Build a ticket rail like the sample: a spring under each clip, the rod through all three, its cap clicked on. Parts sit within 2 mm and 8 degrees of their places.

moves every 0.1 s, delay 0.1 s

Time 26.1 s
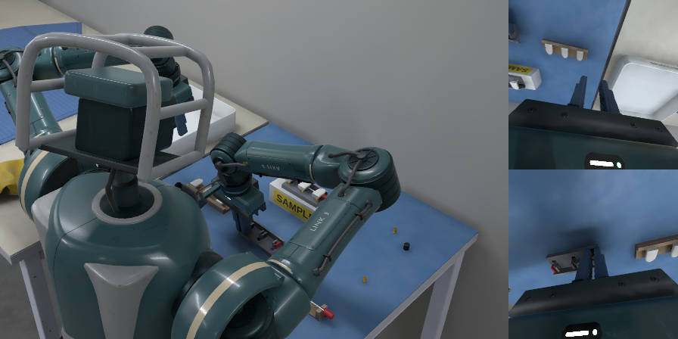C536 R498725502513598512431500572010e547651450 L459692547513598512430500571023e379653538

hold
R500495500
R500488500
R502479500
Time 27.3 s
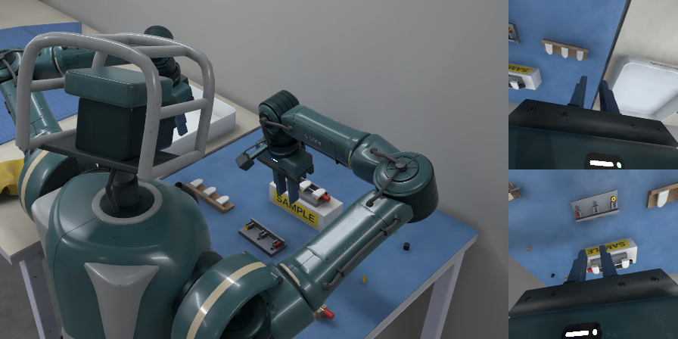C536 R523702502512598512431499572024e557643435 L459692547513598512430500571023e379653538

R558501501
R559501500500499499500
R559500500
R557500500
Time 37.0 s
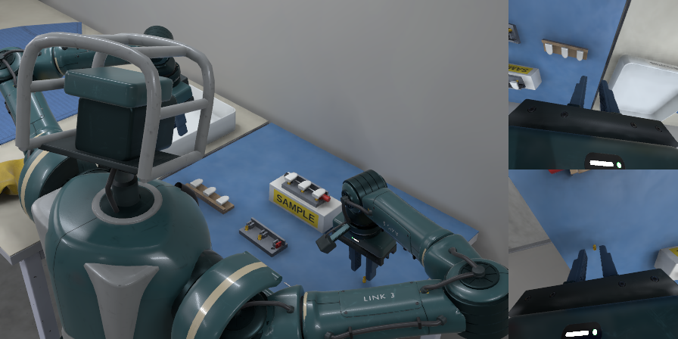C536 R555720466512598512430500571023e574654390 L459692547513598512430500571023e379653538

R501513502
R501513501
R501511501
R500509501
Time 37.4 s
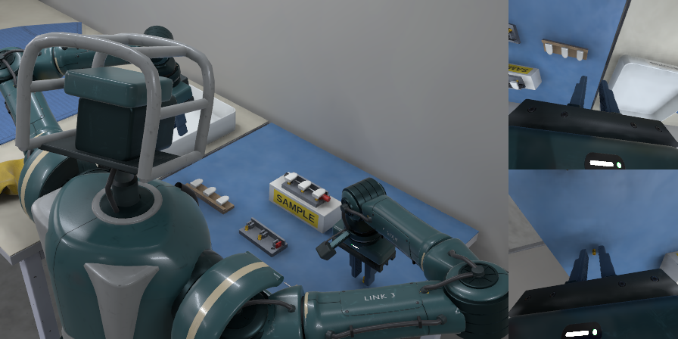C536 R555725467512599512430500571020e575657392 L459692547513598512430500571023e379653538

R500505500501500500497
hold
R500500500500500500500
R500500500500500500496
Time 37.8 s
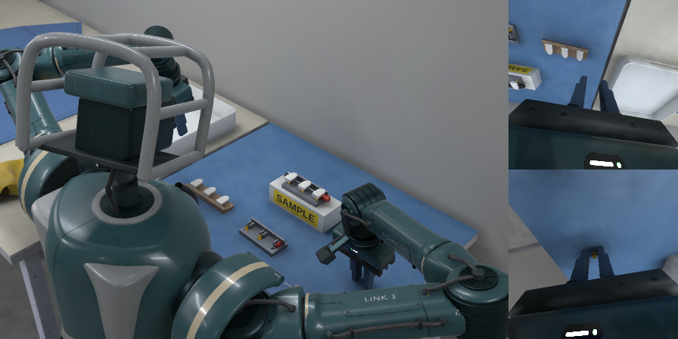C536 R555727467512598513430500571017e575658391 L459692547513598512430500571023e379653538

hold
R500500500500500500496
hold
R499500500500500500497
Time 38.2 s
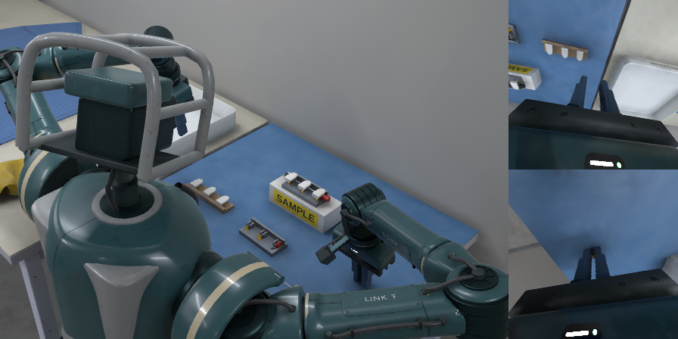C536 R555727467512598513430500571009e575658392 L459692547513598512430500571023e379653538

hold
R500500500
hold
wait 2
R500492500
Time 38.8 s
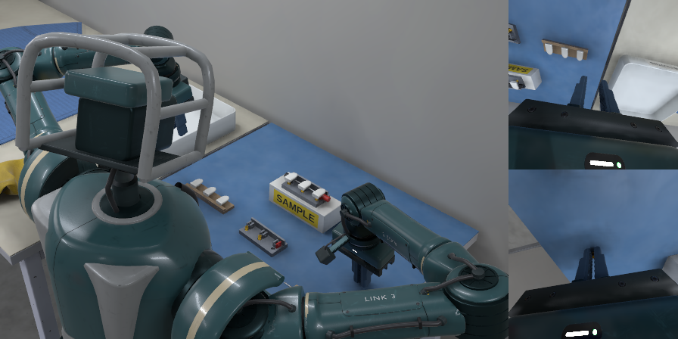C536 R555727467512598513430500571006e575658392 L459692547513598512430500571023e379653538

R500484500
R498477501
R493475503
R478483510e496486518
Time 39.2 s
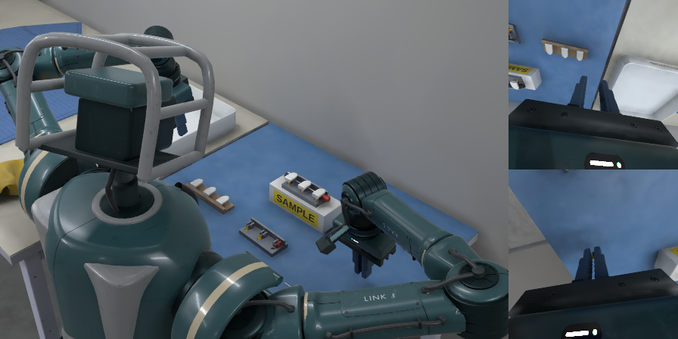C536 R555719468512598513430500571006e574656391 L459692547513598512430500571023e379653538

R462495517e495486534
R452500521499501500500
R449500522
R448500522
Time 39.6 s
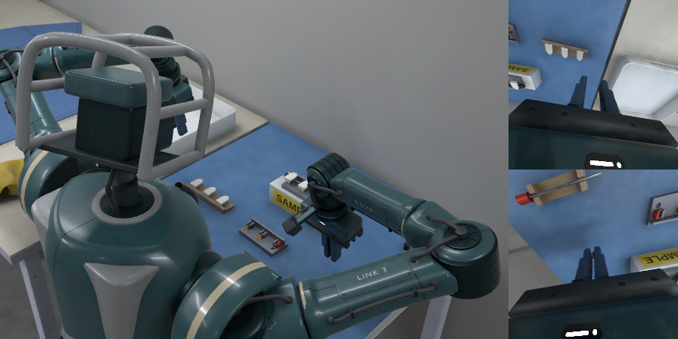C536 R538716475513598512431500572006e572650404 L459692547513598512430500571023e379653538

R449501522
R453501521501501501500e478492545
R459501518
R472504513
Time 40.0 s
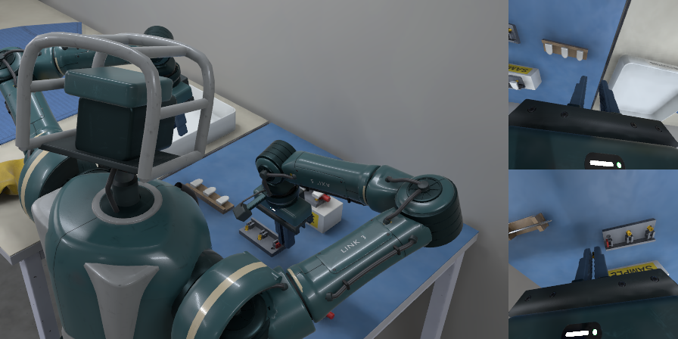C536 R517717485513598512431500573006e564647425 L459692547513598512430500571023e379653538

R484508507
R494506503
hold
hold
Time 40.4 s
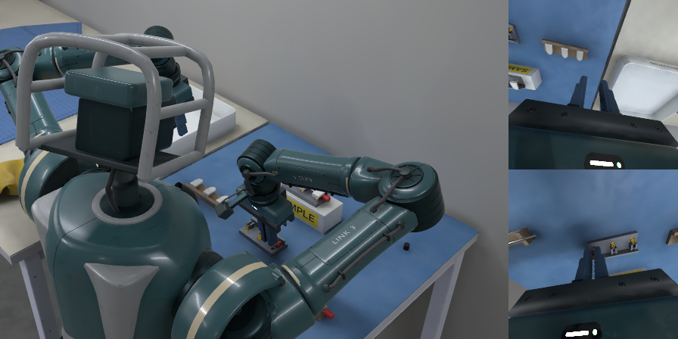C536 R511719487513598512431500573006e559647434 L459692547513598512430500571023e379653538

R501506500
R501510500
R500511500
R501508501
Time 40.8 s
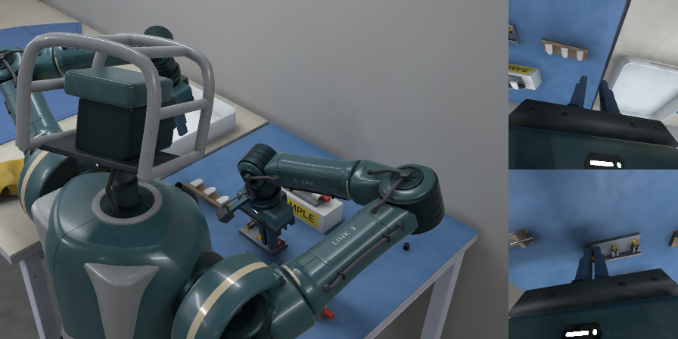C536 R511722487513598513431500573006e560648434 L459692547513598512430500571023e379653538

R501506501
R501504501
R501503501
R502503501
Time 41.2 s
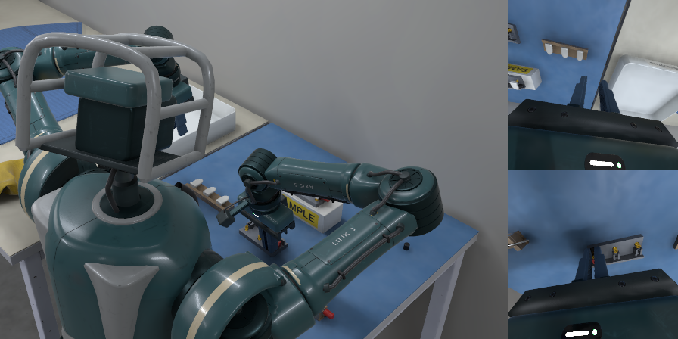C536 R511724488513598513431499573006e560650435 L459692547513598512430500571023e379653538

R501503501
R501503501
hold
hold
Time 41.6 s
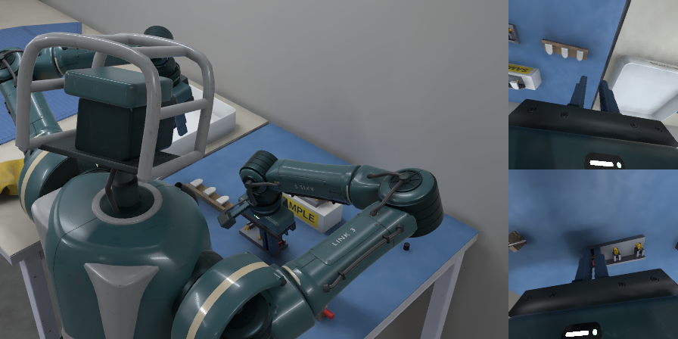C536 R512725488512598513431499573006e560650435 L459692547513598512430500571023e379653538

R500500500500500500512
hold
hold
hold
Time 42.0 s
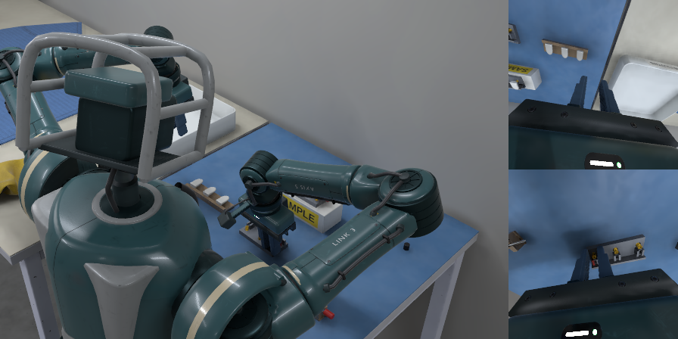C536 R512725488512598513431499573018e560651435 L459692547513598512430500571023e379653538

R500498500 L501501499500500500506
R500491500 L505505496
R501481499 L511511491
R503470496500503503500 L519519484
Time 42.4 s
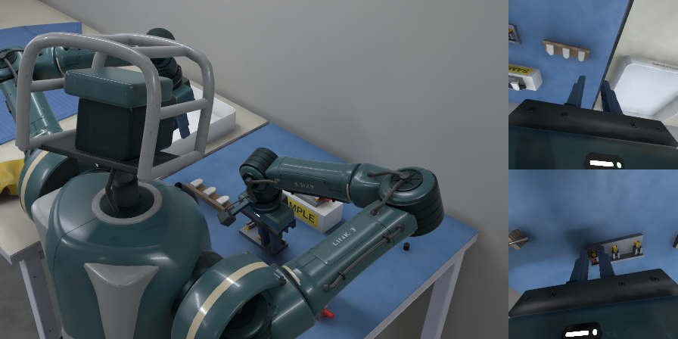C536 R512723488513598513431499573018e560650434 L461693546513598512430500571029e379653539

R506463491500508506516 L527525477
R512460484500514510500 L532531472
R516463478500518514500 L534533471e542480509
R518477474500521518500 L533531471
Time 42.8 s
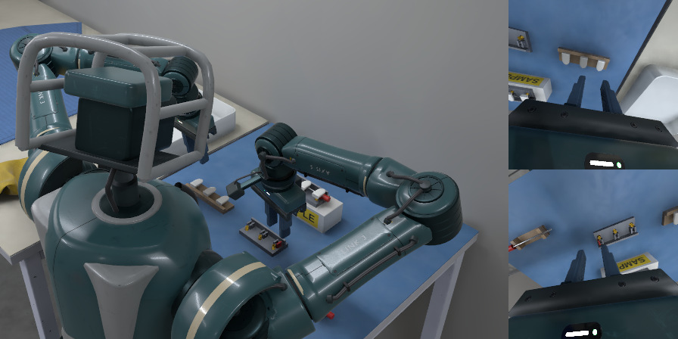C536 R515707483503599512444492582034e564645425 L473705536512598512430500571029e390647542

R519492472500523519500e520514446 L530528474500501500500
R519500472500524519500e516517444 L522521481
R519501472500524519500 L514513488
R519501472500524519500 L507506494
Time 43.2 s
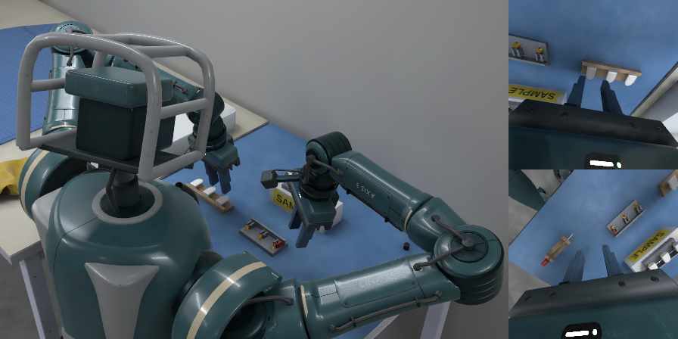C536 R523703471480597516479480596034e572650401 L484716526512598513430499572029e409641545

R520500473500524519500
R520500473500523519500
R520500473500523519500
R520500474500523518500
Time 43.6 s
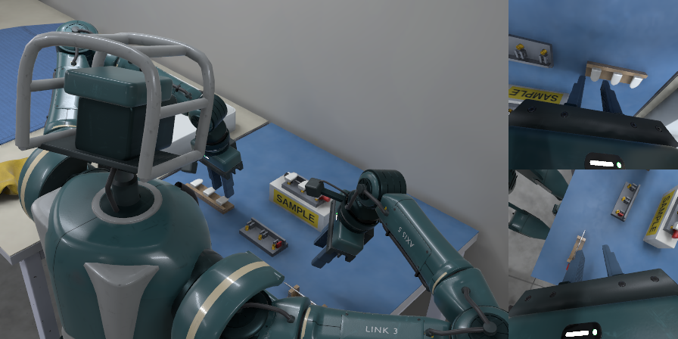C536 R532703459460588527520479596034e573660375 L485717525512598512430500572029e411641545

R521500474500523518500
R521503475500523518500
R520509476500522517500
R516519481500517514500
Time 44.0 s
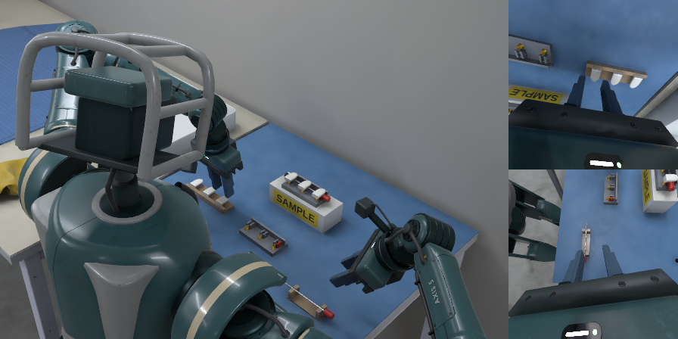C536 R541704448450575544556490582034e564669352 L485716525512598512430500572029e411641545

R512527486500513510500
R508526490500509507500
R505521493500506505500
R502511496
